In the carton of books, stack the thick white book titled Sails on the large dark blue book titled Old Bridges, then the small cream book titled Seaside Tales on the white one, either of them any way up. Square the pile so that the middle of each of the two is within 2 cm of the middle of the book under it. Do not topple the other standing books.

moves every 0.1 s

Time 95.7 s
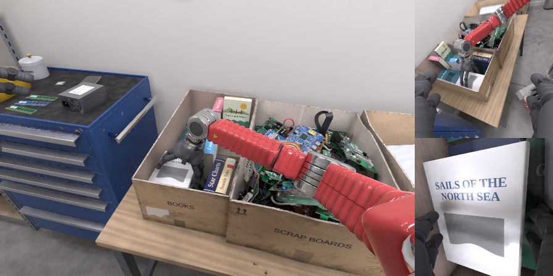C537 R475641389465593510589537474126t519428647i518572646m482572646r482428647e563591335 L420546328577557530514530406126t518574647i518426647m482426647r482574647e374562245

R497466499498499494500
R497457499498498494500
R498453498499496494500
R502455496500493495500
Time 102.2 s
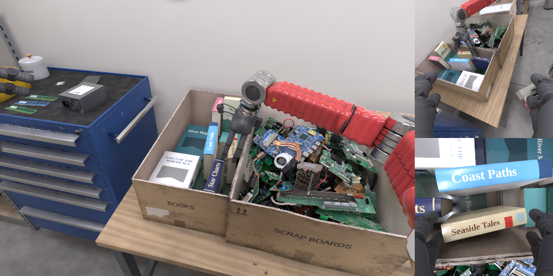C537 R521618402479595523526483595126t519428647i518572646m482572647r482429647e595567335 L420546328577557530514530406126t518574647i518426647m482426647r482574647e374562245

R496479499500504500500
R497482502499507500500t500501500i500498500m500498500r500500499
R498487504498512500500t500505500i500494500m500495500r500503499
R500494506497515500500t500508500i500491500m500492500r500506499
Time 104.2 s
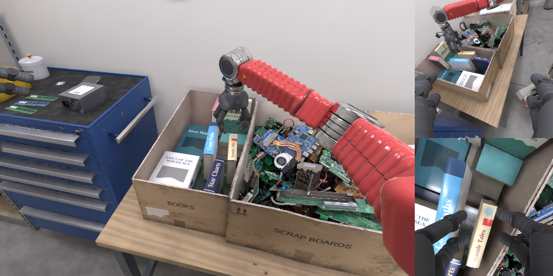C537 R521611416503599513599495514042t519470647i518527647m482527647r482473647e570566345 L420546328577557530514530406126t518574647i518426647m482426647r482574647e374562245

R501499506498516499500t500508498i500490498m500490498r500510498
R500499506498515500500t500501500i500501500m500501500r500499500
R501498505499512500500i500503501
R500498503499508500500i500505501
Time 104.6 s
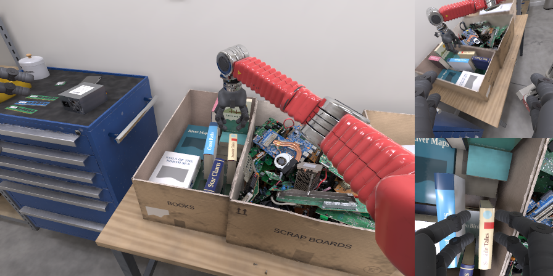C537 R521611419506599509600495492035t519474647i518525646m482525646r482475646e564565347 L420547328577557530514530406126t518574647i518426647m482426647r482574647e374562245

hold
hold
R501499499
hold
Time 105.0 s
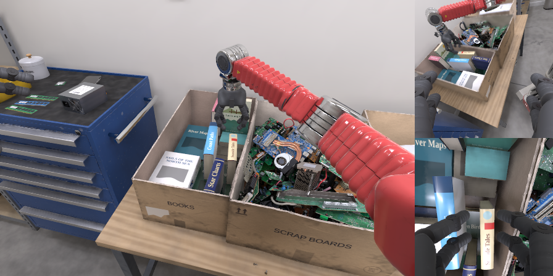C537 R521611419506599508599494490038t519473647i518527647m482527647r482473647e563564347 L420546328577557530514530406126t518574647i518426647m482426647r482574647e374562245

hold
R502503502502501500500
R504508506504501500500
R506514510505501499500
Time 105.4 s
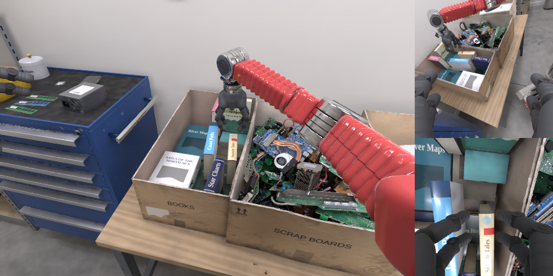C537 R522614421507599511599495488038t519473647i518527647m482527647r482473647e564565347 L420546328577557530514530406126t518574647i518426647m482426647r482574647e374562245

R507518511505501499500
R505519507502501500500
R503518503499501501500
R500514499497500501500
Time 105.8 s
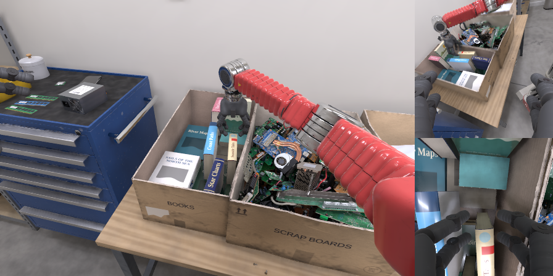C537 R524622424507599512599495487038t519473647i518527647m482527647r482473647e563568346 L420546328577557530514530406126t518574647i518426647m482426647r482574647e374562245

R499511496496500500500
R497506491496500501500
R496502487496500501500e501508497
R496500484496500501500
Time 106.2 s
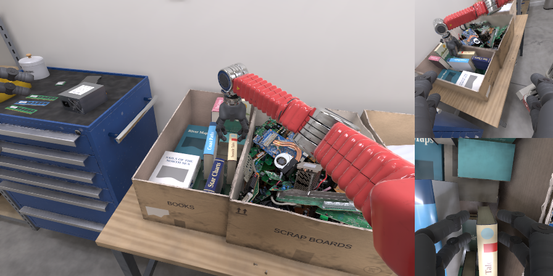C537 R523625420506600506599495487038t519473647i518527647m482527647r482473647e561569346 L420546327577557530514530406126t518574647i518426647m482426647r482574647e374562245

R494500482496500501500
R494499482496501501500
R495499483497501501500
R496499486497500501500
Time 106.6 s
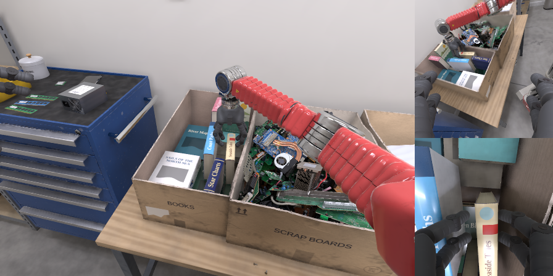C537 R520625413505600502599496487038t519473647i518527647m482528647r482473647e564572345 L420546327577557530514530406126t518574647i518426647m482426647r482574647e374562245

R497499490
R498499494499500501500
hold
hold
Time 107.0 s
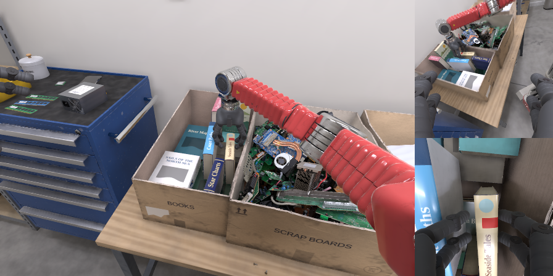C537 R519626411504600500599496487038t519473647i518527647m482528647r482473647e565573344 L420546328577557530514530406126t518574647i518426647m482426647r482574647e374562245

Rt500503500i500498500m500498500r500502500
Rt500506500i500495500m500495500r500505500
Ri500495500m500491500r500505500
Rt500506500i500495500m500499500r500505500
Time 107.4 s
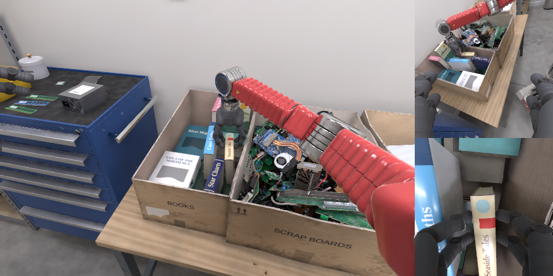C537 R519626411504600500599496487029t519478647i518523647m482524647r482478647e565573344 L420546328577557530514530406126t518574647i518426647m482426647r482574647e374562245

Rt500505500i500495500r500505500
Rt500501499i500498500r500505500
Rt500513495i500480493m500478493r500517494
Rt500525488i500464481m500460481r500532483
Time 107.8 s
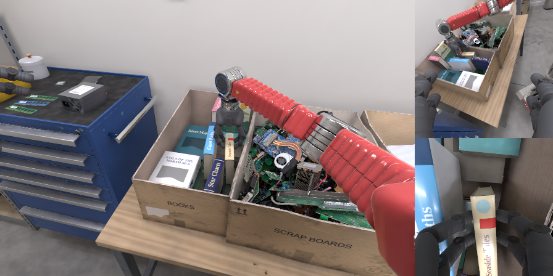C537 R519626411504600500599496487026t519480647i518522647m482524647r482482647e565573344 L420546328577557530514530406126t518574647i518426647m482426647r482574647e374562245

Rt500531483i500456473m500454473r500540474
Rt500530484i500459476m500457476r500539476
Rt500529485i500460477m500458477r500538477
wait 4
R500496499
hold
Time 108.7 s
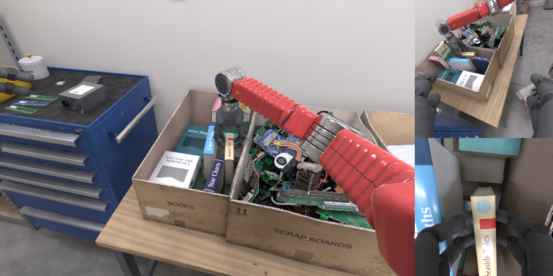C537 R519626410504600500599496487023t519481646i518521646m482522646r482483646e565573344 L420546327577557530514530406126t518574647i518426647m482426647r482574647e374562245

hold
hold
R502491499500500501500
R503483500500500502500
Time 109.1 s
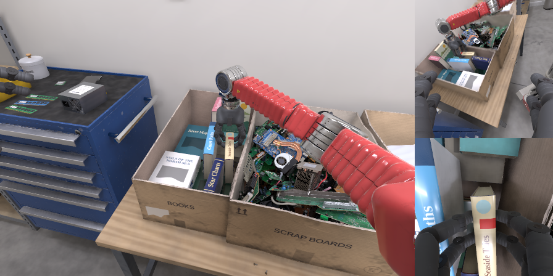C537 R520624410503600500599497487023t519482646i518521646m482522646r482482646e566572344 L420546327577557530514530406126t518574647i518426647m482426647r482574647e374562245

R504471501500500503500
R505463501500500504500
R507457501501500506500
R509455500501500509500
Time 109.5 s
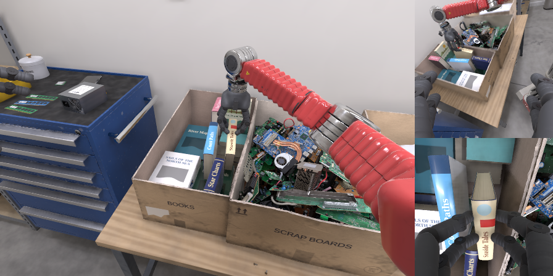C537 R522608411495600501599505487023t519482646i518521646m482518646r482485645e570568345 L420546327577557530514530406126t518574647i518426647m482426647r482574647e374562245

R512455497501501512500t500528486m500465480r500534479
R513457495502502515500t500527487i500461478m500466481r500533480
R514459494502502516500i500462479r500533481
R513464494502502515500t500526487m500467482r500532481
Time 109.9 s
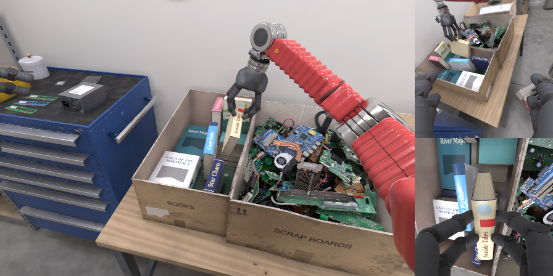C537 R526591410474596505595526485023t519482646i518521646m482518646r482485645e581564343 L420546327577557530514530406126t518574647i518426647m482426647r482574647e374562245

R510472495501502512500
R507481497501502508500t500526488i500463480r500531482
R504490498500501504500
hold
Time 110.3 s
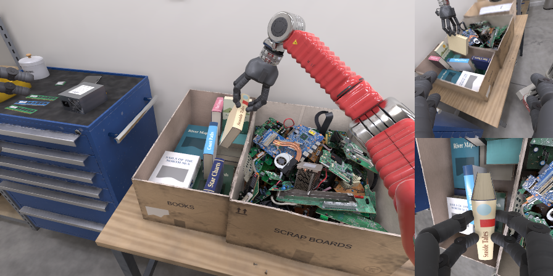C537 R529585409464593506592536483023t519481646i518521646m482518646r482485645e587562340 L420546327577557530514530406126t518574647i518426647m482426647r482574647e374562245

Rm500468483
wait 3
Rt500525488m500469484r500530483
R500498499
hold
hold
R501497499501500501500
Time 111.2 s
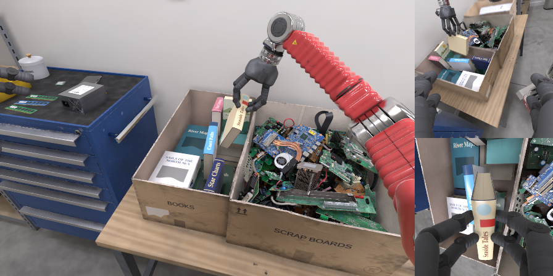C537 R528585409465593506592536483023t519481646i518521646m482518646r482485645e587562340 L420546327577557530514530406126t518574647i518426647m482426647r482574647e374562245

hold
R500496498500500500500
R496495496
R491492494499500499500
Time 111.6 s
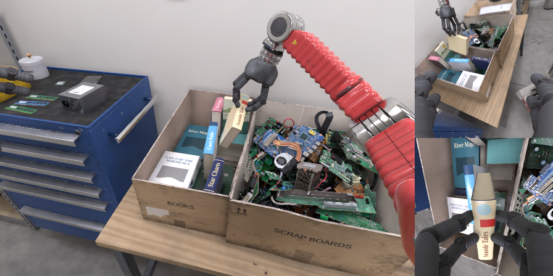C537 R528585409465593506592536484023t519481646i518521646m482518646r482485645e587562340 L420546327577557530514530406126t518574647i518426647m482426647r482574647e374562245

R487489492499501498500e489501505
R481487490499501496500e487497506
R476487487499501495500e488491507
R471487485499501495500e487488507
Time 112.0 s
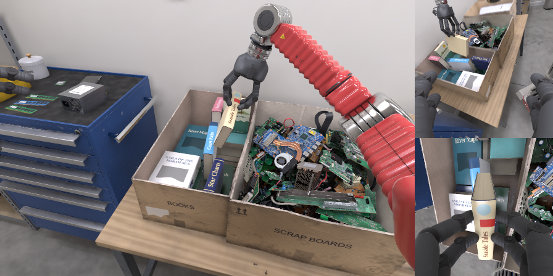C537 R520581405470595505594530482023t519481646i518521646m482518646r482485645e582560343 L420546327577557530514530406126t518574647i518426647m482426647r482574647e374562245

R468489483499501495500e486487507
R466492482499501495500e484486508
R465495482499501495500e481488508
R464498482499501495500e478489508
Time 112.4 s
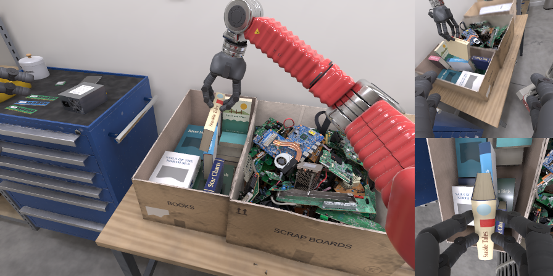C537 R507579399477597504595523480023t519481646i518521646m482518646r482485645e575555346 L420546328577557530514530406126t518574647i518426647m482426647r482574647e374562245

R464501483499501495500e475490508
R464505484498501494500e471489508
R464508486498501493500i500462479e469492506
R467512487499500494500e470494505
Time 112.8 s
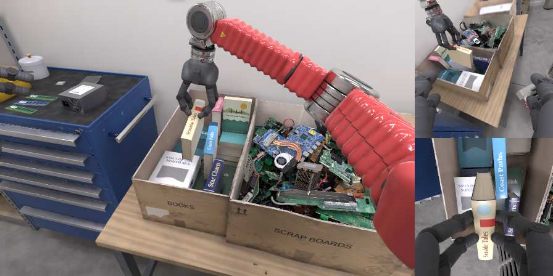C537 R489582391488599502597512478023t519481646i518521646m482518646r482485645e562551350 L420546327577557530514530406126t518574647i518426647m482426647r482574647e374562245

R470515488499500495500e474495503
R475519490499501495500e475499502
R480521492499501496500
R486522494499500497500
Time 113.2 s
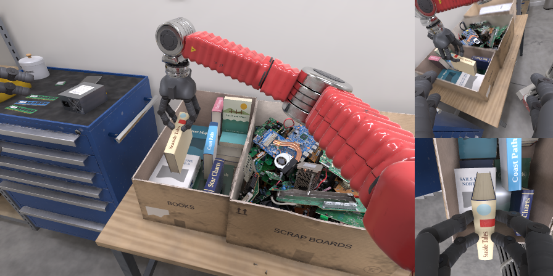C537 R478591387496600500597504477023t519481646i518521646m482518646r482485645e552551350 L420546327577557530514530406126t518574647i518426647m482426647r482574647e374562245

R491520495500500498500
R495515496500500499500
R497510497
R498504499
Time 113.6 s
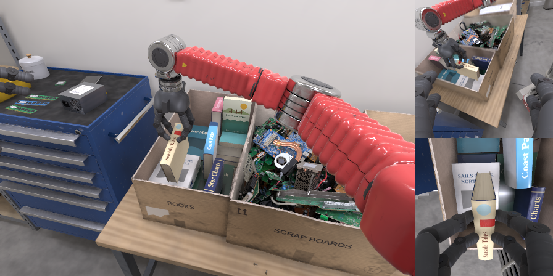C537 R475599386498600500597502477023t519481646i518521646m482518646r482485645e549554350 L420546327577557530514530406126t518574647i518426647m482426647r482574647e374562245

hold
R501497499
R501497499500500499500
R501497499
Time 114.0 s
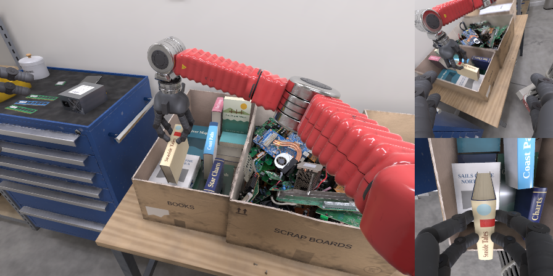C537 R475600386499600500597501477023t519481646i518521646m482518646r482485645e548554350 L420546327577557530514530406126t518574647i518426647m482426647r482574647e374562245

hold
R501498499
R501501499
R501504499
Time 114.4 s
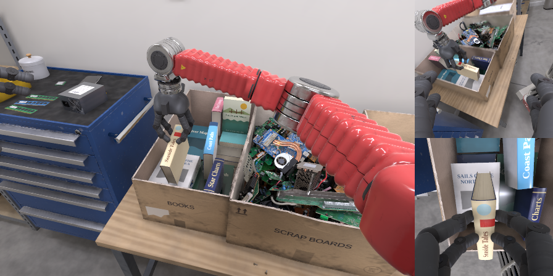C537 R475600386499600500597501477023t519481646i518521646m482518646r482485645e548555350 L420546327577557530514530406126t518574647i518426647m482426647r482574647e374562245

R501508500
R501509503497500501500
R503508508493500502500m501470485
R503506513490500503500
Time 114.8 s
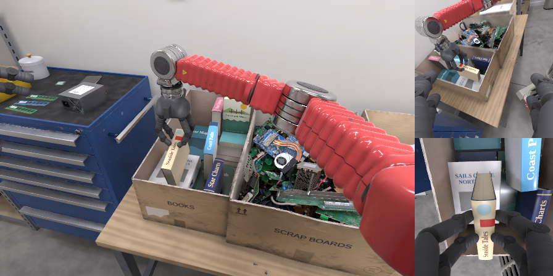C537 R476605388498600495597501477023t519481646i518521646m482518646r482485645e547556350 L420546327577557530514530406126t518574647i518426647m482426647r482574647e374562245

R504506515489500503500
R504506515489500503500
R503507513489500502500
R503506510491500502500
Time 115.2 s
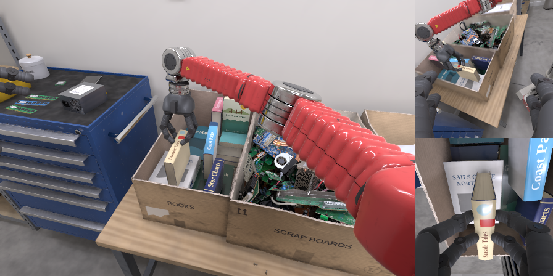C537 R477609394494597477597501477023t519481646i518521646m482518646r482485645e538556349 L420546327577557530514530406126t518574647i518426647m482426647r482574647e374562245

R502503507494500501500
R502501504497500501500t500513495i500479492m500484494r500516493
Rt501500500i500499500m500499500r500501500
Rt500499500i500501500m500501500r500499500
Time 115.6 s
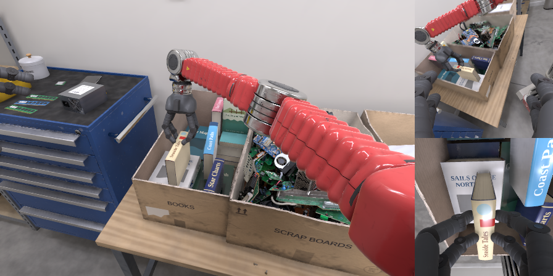C537 R477610396492595471597501477025t519480646i518521646m482517646r482484646e533555348 L420546327577557530514530406126t518574647i518426647m482426647r482574647e374562245

R501498499
Rt500500499m500502500r500498500
Ri500500499m500502500r500498500
Rt500496500i500504500m500506500r500494500
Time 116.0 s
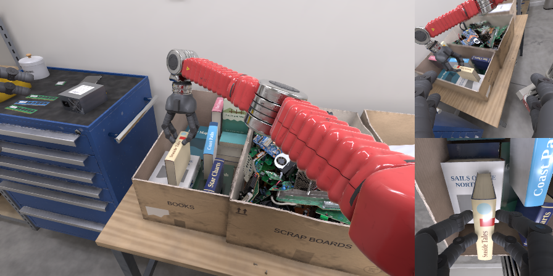C537 R477610396492596472597501477029t519479646i518523646m482519646r482483646e533555348 L420546327577557530514530406126t518574647i518426647m482426647r482574647e374562245

Rt499492501i500507500m500508501r500491501
Rr500491501
Rt500497500i500502500m500505501
hold
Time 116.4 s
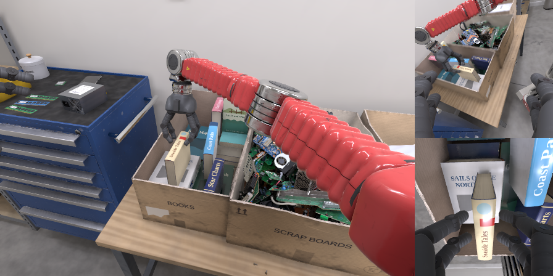C537 R477610396492596472597501477041t519472647i518529646m482527647r482473646e533555348 L420546327577557530514530406126t518574647i518426647m482426647r482574647e374562245

hold
R500499498502500499500r500499500
R499500494506500498500
R499501490511500497500
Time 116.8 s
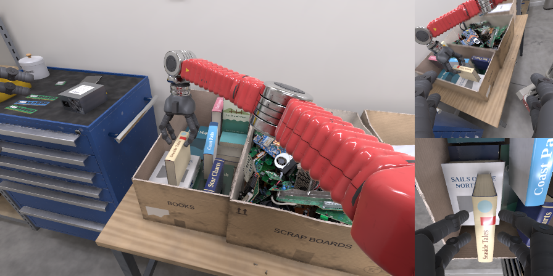C537 R477611395495597478597500477040t519472646i518528646m482528647r482472646e536556349 L420546327577557530514530406126t518574647i518426647m482426647r482574647e374562245

R499503486515500496500
R498503485515500497500
R498502487513499497500
R499502491508499498500
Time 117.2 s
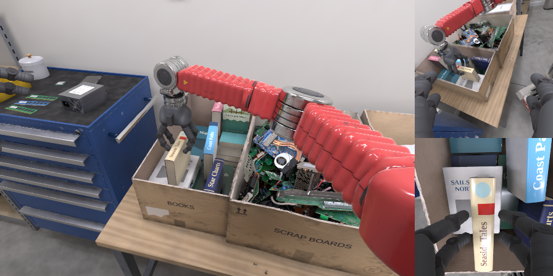C537 R476613390500600499597500478040t519472646i518528646m482528647r482472646e547559349 L420546327577557530514530406126t518574647i518426647m482426647r482574647e374562245

R499500496503500499500
hold
hold
hold
Rt500503500i500497500m500496500r500503500
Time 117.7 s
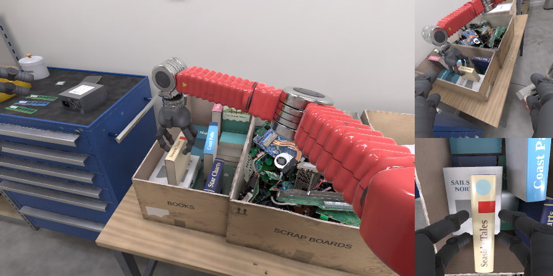C537 R476613390500600500597499477040t519472646i518528646m482528647r482472646e547559349 L420546327577557530514530406126t518574647i518426647m482426647r482574647e374562245

Rt500506500i500494500m500493500r500506500
Rt500509500i500491500m500494500r500510500
Rt500504500i500495500m500494500r500505500
Rt500505500i500495500m500494500r500499500
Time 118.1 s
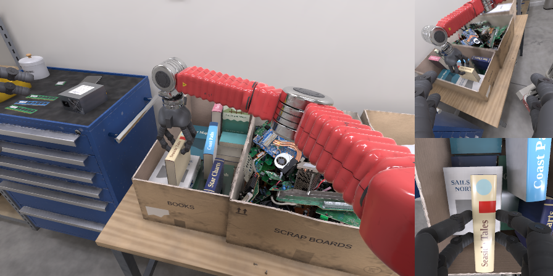C537 R476613390500600500597500477028t519479647i518522647m482522647r482478647e547559349 L420546327577557530514530406126t518574647i518426647m482426647r482574647e374562245

Rt500511496i500484494m500483494r500516494
Rt500524489i500467484m500466483r500535483
Rt500533481i500455471m500455470r500547470
R501497499501500501500t499531483i500457474m500457473r500544473
R502495499501500503500m500457473
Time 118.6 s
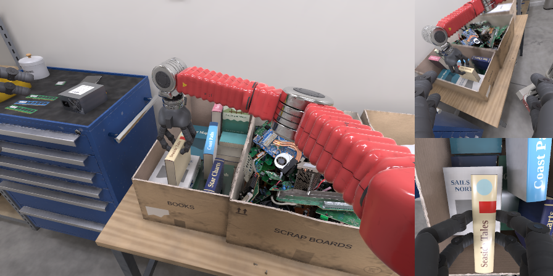C537 R476613390500600500597500478023t519481646i518520646m482519646r482480646e548559349 L420546327577557530514530406126t518574647i518426647m482426647r482574647e374562245

R503493499502500507500i500457473m500456472
R504493499503501511500
R504495498503501515500
R504497498504501517500
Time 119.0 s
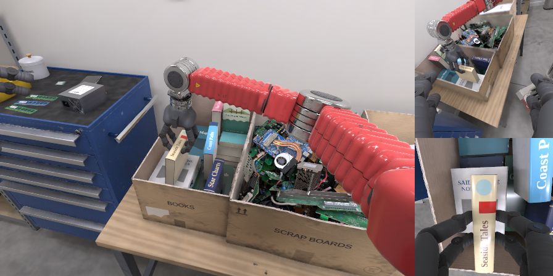C537 R477612389485599504596515477023t518481646i518520646m482519646r482480646e558561348 L420546327577557530514530406126t518574647i518426647m482426647r482574647e374562245

R504497499504501518500
R504498499504500518500
R504501498505501519500
R503505498505501519500
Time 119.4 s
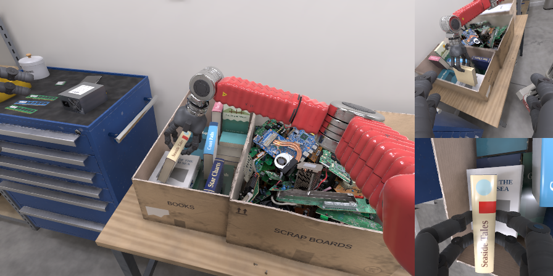C537 R477612389459591511588542478023t518481646i518520646m482519646r482480646e574566344 L420546327577557530514530406126t518574647i518426647m482426647r482574647e374562245

R502507498504501518500
R501509498504501518500
R501508498504500516500
R501507498503500512500
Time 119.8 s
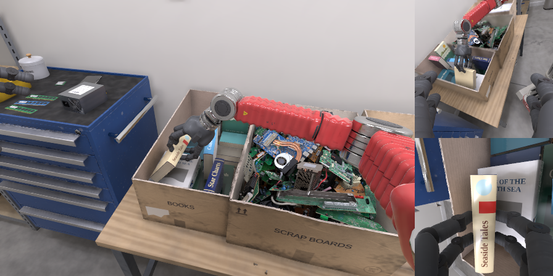C537 R477616389438577516574564480023t518481646i518520646m482519646r482480646e585571338 L420546327577557530514530406126t518574647i518426647m482426647r482574647e374562245

R500505499502500507500
R500504499501500503500
R500502499500501501500t500518492i500473488m500472487r500527488
R500500499500501498500t500502499i500497499m500497499r500503499
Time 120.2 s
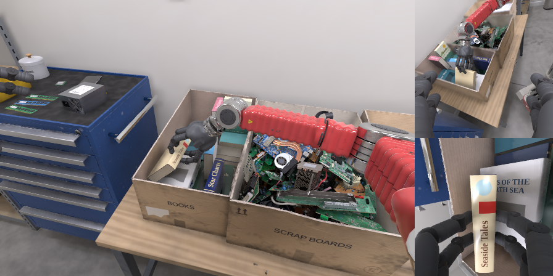C537 R477619389434573518570569481023t518481646i518520646m482520646r482480646e587573337 L420546328577557530514530406126t518574647i518426647m482426647r482574647e374562245

R499499500499502496500t500499500i500501500m500500501r500499500
R498499501498502494500m500500499
R498500501497502492500m500499500
R498501501498502492500t500500499i500499500m500499499
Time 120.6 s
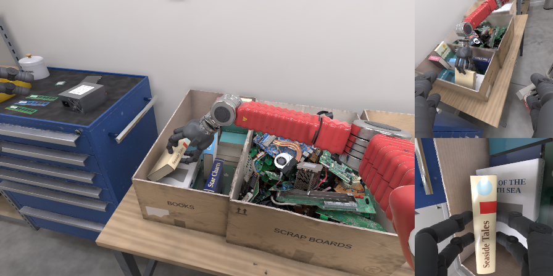C537 R476619390440578518575562478028t518479646i518523646m482523647r482479646e583572339 L420546328577557530514530406126t518574647i518426647m482426647r482574647e374562245

R499502501498501493500t500497500i500502500m500501500r500497500
R498503500498500494500t500492500i500507500m500507499r500492500
R498504500498500494500t500495501i500504500m500504499r500495500
R498505500498500494500t500495501i500506500m500506499r500494501
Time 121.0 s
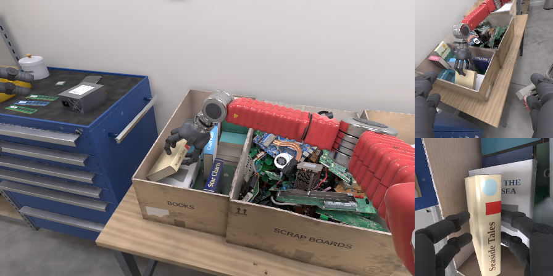C537 R476621390448584516580554475039t518473646i518528646m482529647r482473646e578572341 L420546328577557530514530406126t518574647i518426647m482426647r482574647e374562245

R498506499498500493500i500504500
R499506500498500493500t500494500i500508499m500506499r500494500
R498506500498500493500t500496500i500505500m500503500r500497500
R499506500498500493500t500494500i500507500m500505500r500495500
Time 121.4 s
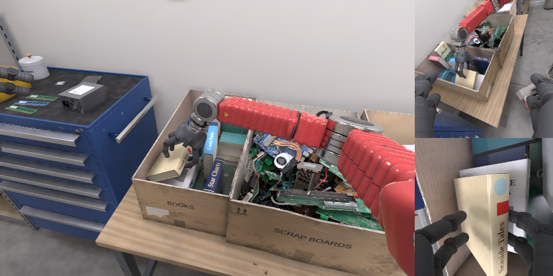C537 R475625390457590513586544474052t518468647i518536646m482536646r482468647e572572343 L420546328577557530514530406126t518574647i518426647m482426647r482574647e374562245

R498506500499500494500t500497500i500504500m500502500
R499506500499500495500t500494500i500506500m500504500r500494500
R499507500499500495500t500496500i500501500m500502500
R499507500499500495500t500494500i500503500m500504500r500494500
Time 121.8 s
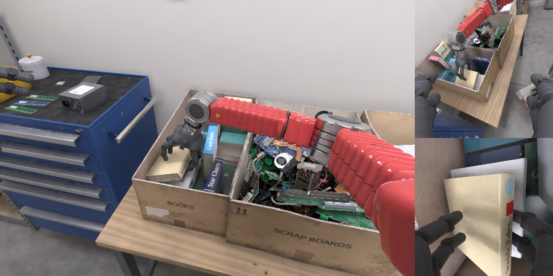C537 R475628391464593511589538473062t518463647i518541646m482541646r482464647e567572344 L420546328577557530514530406126t518574647i518426647m482426647r482574647e374562245

R499507500499500496500t500497500i500501500m500502500r500496500
R499507499499500497500t500495500i500504500m500504500r500494500
R500506500499500497500t500497500i500502500m500502500r500496500
R499505499499500497500t500494500i500505500m500505499r500494500
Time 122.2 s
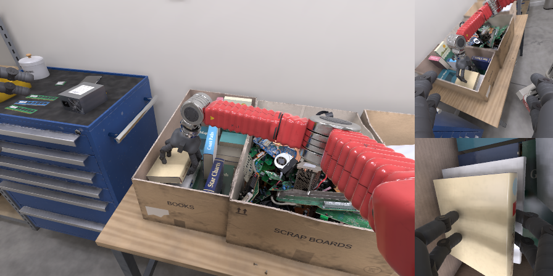C537 R475632391469595509591532472071t518458647i518544646m482545647r482458647e563573344 L420546327577557530514530406126t518574647i518426647m482426647r482574647e374562245

R499504499499500497500t500497500i500503500m500502499r500497500
R501503499499500495500t500494500i500506500m500504500r500494500
R501501500499500494500i500503500
R500500500499500495500t500492500i500506500m500504500r500493500
